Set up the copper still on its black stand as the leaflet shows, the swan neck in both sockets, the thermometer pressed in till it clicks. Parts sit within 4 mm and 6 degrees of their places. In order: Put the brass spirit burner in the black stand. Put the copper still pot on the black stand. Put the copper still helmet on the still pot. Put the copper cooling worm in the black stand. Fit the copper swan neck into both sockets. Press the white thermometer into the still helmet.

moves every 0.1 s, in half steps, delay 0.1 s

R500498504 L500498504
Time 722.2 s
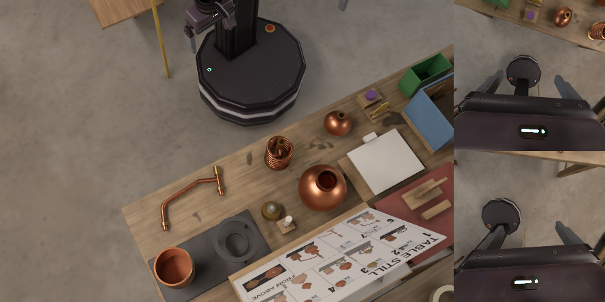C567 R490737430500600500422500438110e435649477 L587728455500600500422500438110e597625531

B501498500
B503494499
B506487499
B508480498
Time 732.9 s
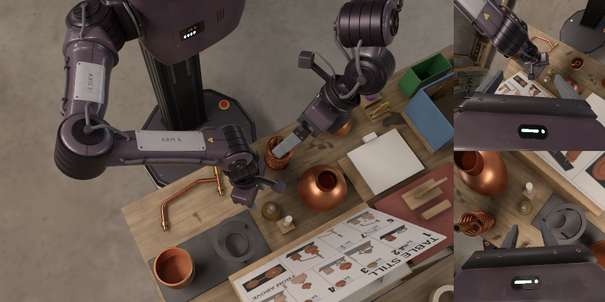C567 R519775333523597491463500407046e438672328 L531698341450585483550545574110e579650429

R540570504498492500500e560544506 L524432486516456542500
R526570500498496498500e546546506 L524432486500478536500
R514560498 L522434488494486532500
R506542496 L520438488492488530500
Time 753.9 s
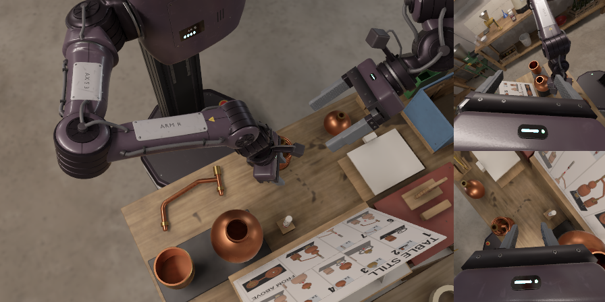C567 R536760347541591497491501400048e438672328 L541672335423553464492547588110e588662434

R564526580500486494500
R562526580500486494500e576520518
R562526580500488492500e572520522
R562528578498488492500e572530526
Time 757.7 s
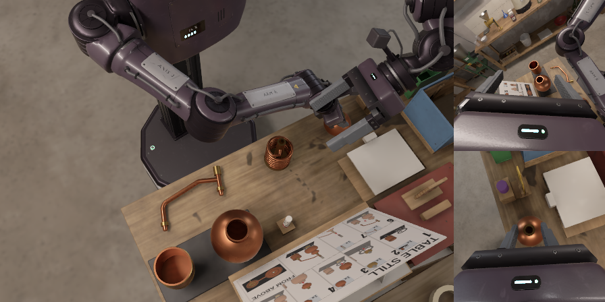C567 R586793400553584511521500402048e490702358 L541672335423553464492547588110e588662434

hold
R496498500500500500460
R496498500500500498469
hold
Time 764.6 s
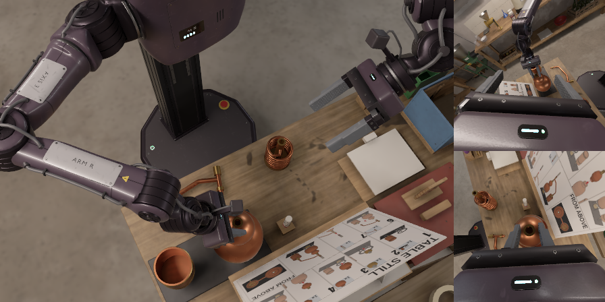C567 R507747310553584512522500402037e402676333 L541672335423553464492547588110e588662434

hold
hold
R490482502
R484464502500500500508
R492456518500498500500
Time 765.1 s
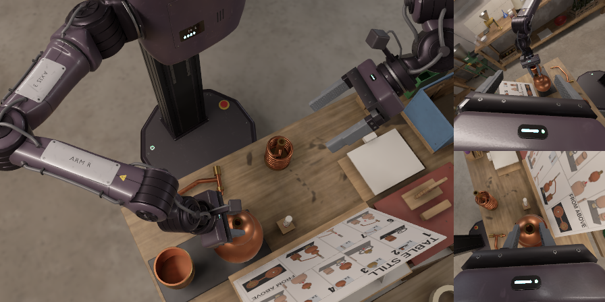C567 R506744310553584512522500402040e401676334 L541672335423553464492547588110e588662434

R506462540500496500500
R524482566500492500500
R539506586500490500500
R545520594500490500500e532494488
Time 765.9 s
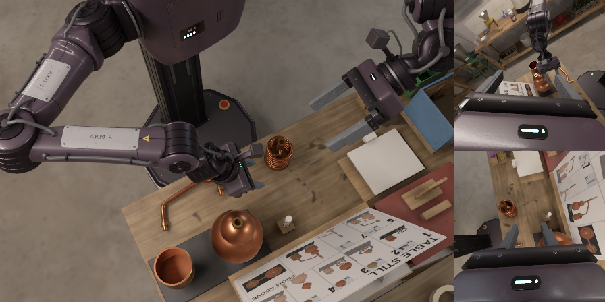C567 R518745341551584518533500406048e407674332 L541672335423553464492547588110e588662434

R539542588500488500500
R539546586500490500500
R537550582502490498500e568518488
R532556574500492498500
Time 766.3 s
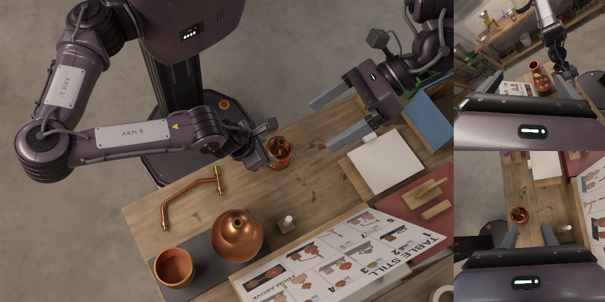C567 R527755359549584522541500409048e420677328 L541672335423553464492547588110e588662434

R530560564500494500500
R528564550500494500500
R526564534
R518554522
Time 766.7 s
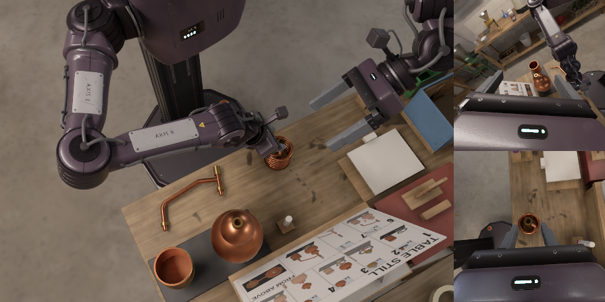C567 R534769372548584525546500411048e435683327 L541672335423553464492547588110e588662434

R512540512
R504520506e512508500
hold
R498498500
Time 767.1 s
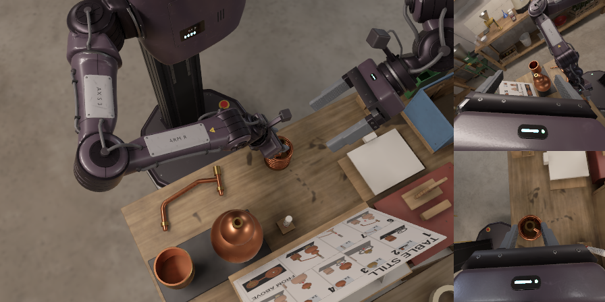C567 R537776374548584525546500411048e441689327 L541672335423553464492547588110e588662434

hold
hold
hold
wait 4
R496498500
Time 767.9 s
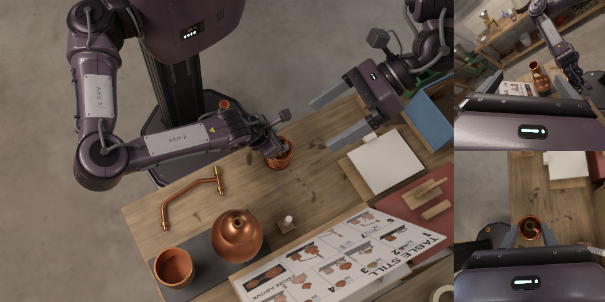C567 R537776374548584525546500411048e441689327 L541672335423553464492547588110e588662434

hold
hold
hold
R504518504500498500500
R510536506
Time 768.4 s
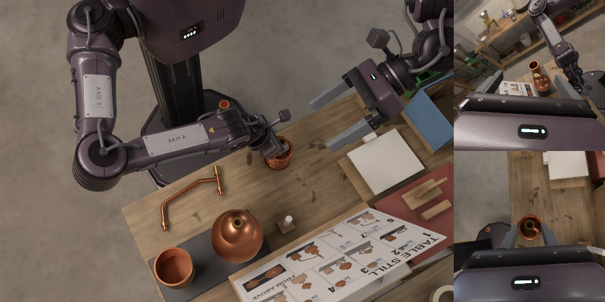C567 R536776374548584525546500411048e440688327 L541672335423553464492547588110e588662434

R510540508
R508534506
R504520504
hold
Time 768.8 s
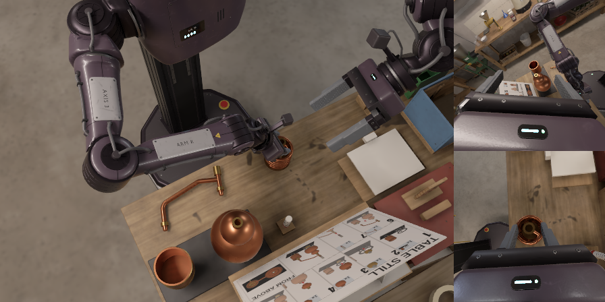C567 R539784375548584525547500411048e444694328 L541672335423553464492547588110e588662434

R498500502
R498500502500500500460
R498500500500500500460
R498498500500500500460
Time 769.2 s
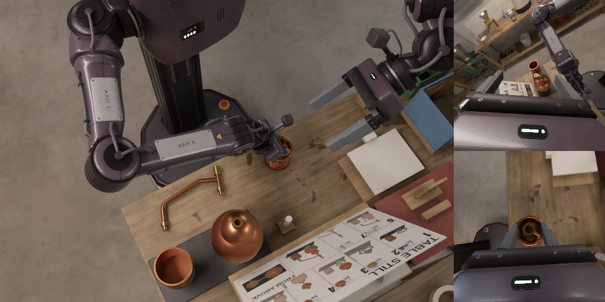C567 R539785375548584525547500412048e445694328 L541672335423553464492547588110e588662434

hold
R498498502500500500460
R498498502500500500470
hold
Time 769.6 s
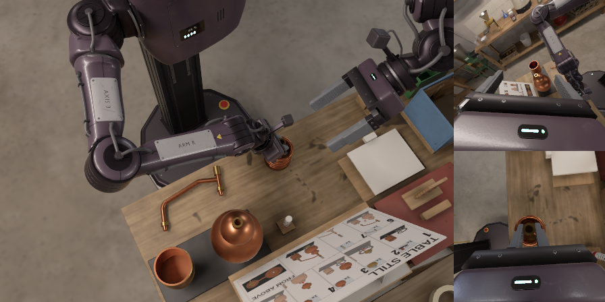C567 R539785375548584526547500412023e444694328 L541672335423553464492547588110e588662434

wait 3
R496478500
R490456496e488472496
R472440484500504498500e460460492
R450432470500510498500
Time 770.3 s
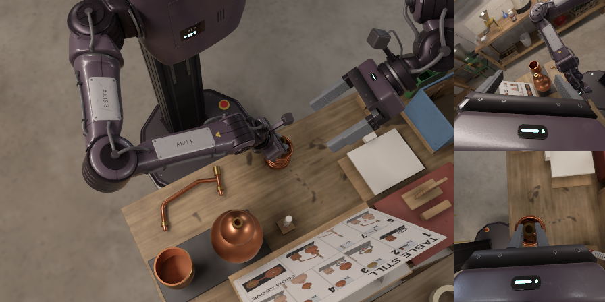C567 R539782375548584526546500411024e443691327 L541672335423553464492547588110e588662434

R436430460500512498500
R430434458500512500500
R428436456500512500500
R428436456500512500500e400470521
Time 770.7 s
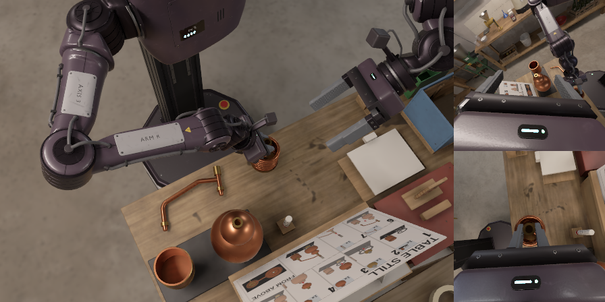C567 R525767367550584521539500408024e424683327 L541672335423553464492547588110e589662434

R430436456500512500500e402474529
R430438454500512500500e404484537
R430440450500512498500
R432444444500512498500
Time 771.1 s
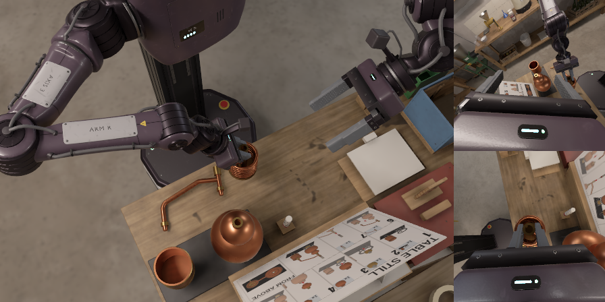C567 R512755358551584517531500405024e402678333 L541672335423553464492547588110e588662434

R434452436500512500500
R438456428500514500500
R442462420500514500500
R443470416500514500500
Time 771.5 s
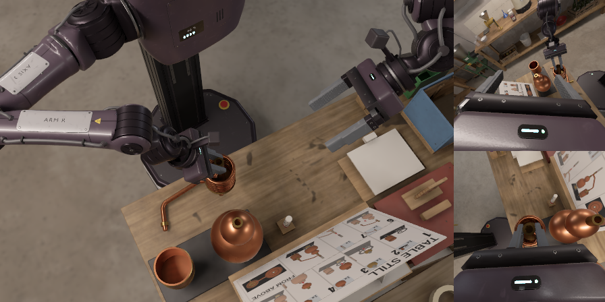C567 R495742342553584511521500402024e383681344 L540672335423553464492547588110e588662434

R447478410500514500500
R451482408500512500500
R455486406498512500500
R457490406498514500500
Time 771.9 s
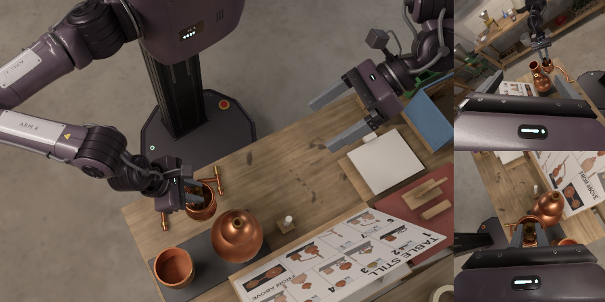C567 R484738325554584507512501401024e377683349 L540672335423553464492547588110e588662434

R457490406500512500500e510490492
R457490408500512500500e512488488
R459496412498512500500e512486488
R464508424498512500500e518492486
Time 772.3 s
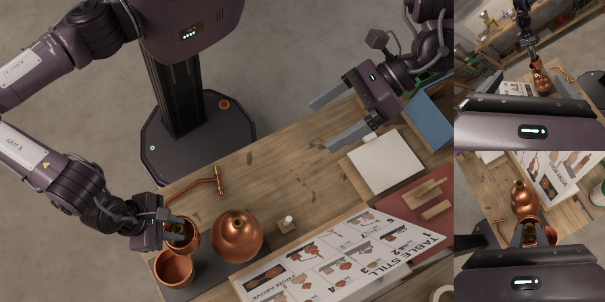C567 R474736301555584502502501400024e378682348 L540672335423553464492547588110e588662434

R478518452
R490528482
R498518496500502500500 L500498506
hold
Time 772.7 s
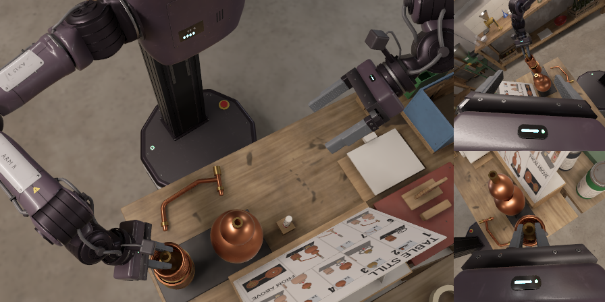C567 R468741289555584498496500400024e379682347 L540672335423553464492547588110e588662434

hold
hold
hold
hold
R502496506
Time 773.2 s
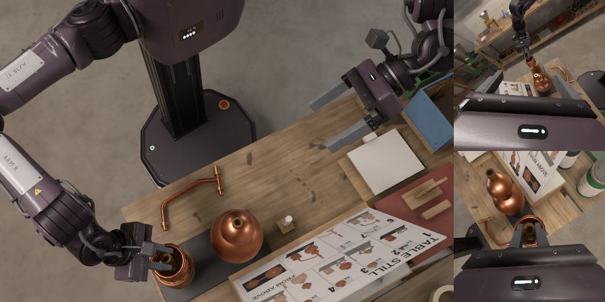C567 R468741289555584498496501400024e380682347 L540672335423553464492547588110e588662434

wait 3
R500496504
hold
hold
R498496504498500500500
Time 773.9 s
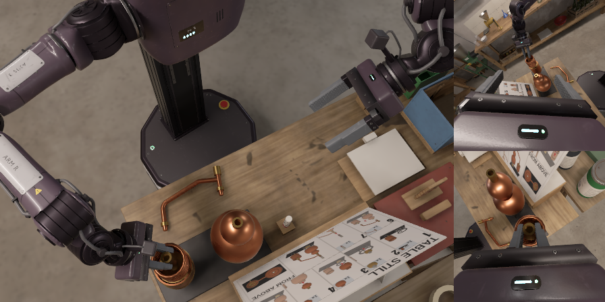C567 R468741289555584498496501400024e380682347 L540672335423553464492547588110e588662434

hold
R498498504
R498502504
R500510504
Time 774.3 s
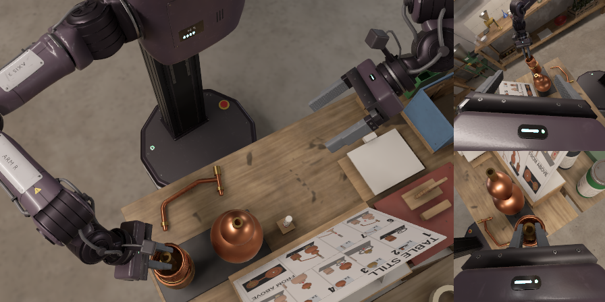C567 R468742289555584498496500400024e379682347 L540672335423553464492547588110e588662434

R500516504
R500510504
hold
hold
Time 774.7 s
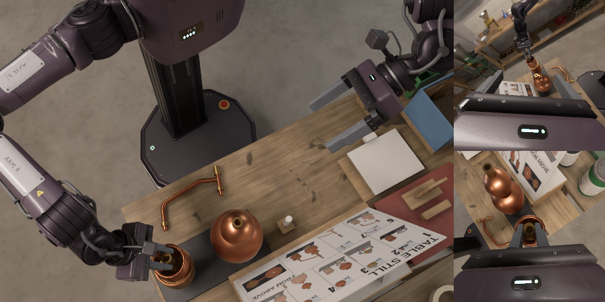C567 R468745289555584498496500400024e379683347 L540672335423553464492547588110e588662434

R500514504
R500536504
R500552504
R500558502
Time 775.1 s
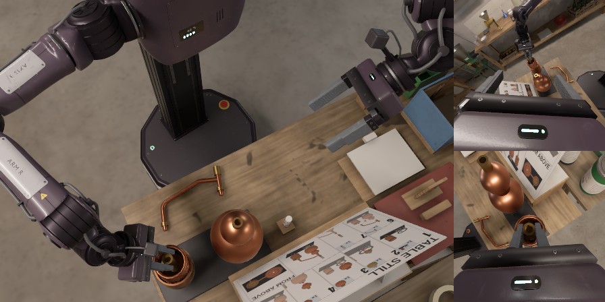C567 R468751290555584498496500400024e379684347 L540672335423553464492547588110e588662434

R500558502
R500554504
R500540504
R498526504
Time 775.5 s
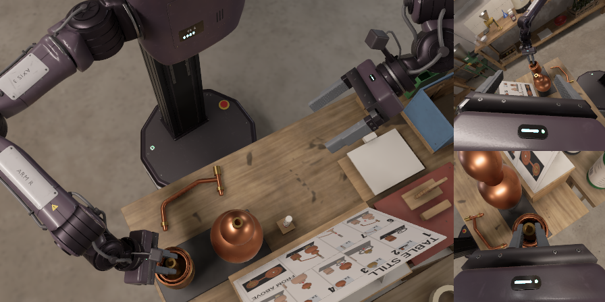C567 R468763289555584498496500400024e380686346 L540672335423553464492547588110e588662434

R498516504
R500510504
hold
R500500504
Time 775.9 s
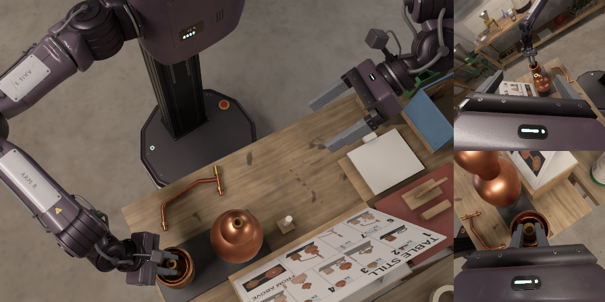C567 R468768289555584498496500400024e381687345 L540672335423553464492547588110e588662434

hold
hold
R500500504500500502517
hold
R500498504
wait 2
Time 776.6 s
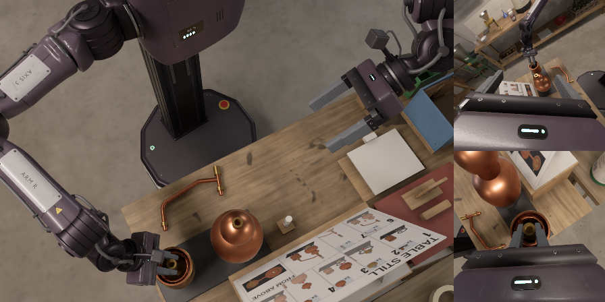C567 R468768289554584498496500400024e381687345 L540672335423553464492547588110e588662434

hold
hold
hold
hold
hold
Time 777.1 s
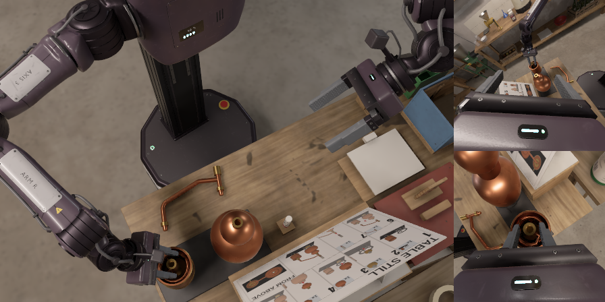C567 R468768290554584498496500400041e381687345 L540672335423553464492547588110e588662434

hold
R494480502
R488460502500500500506
R486446510498498502500
R488444524498494504500
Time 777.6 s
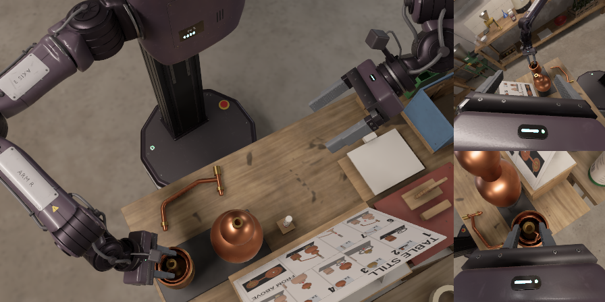C567 R467764289554584498496500400041e380686346 L540672335423553464492547588110e588662434

R496466556498486512500
R503496582494480520500
R507520592492476522500
R507534592494474524500e510492490
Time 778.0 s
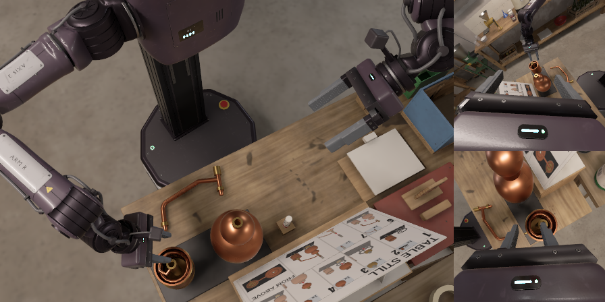C567 R465757300546589500505497400047e377686349 L540672335423553464492547588110e588662434

R505544588494474524500e520488482
R503548584494474524500
R503552586494474524500
R505554584494474522500
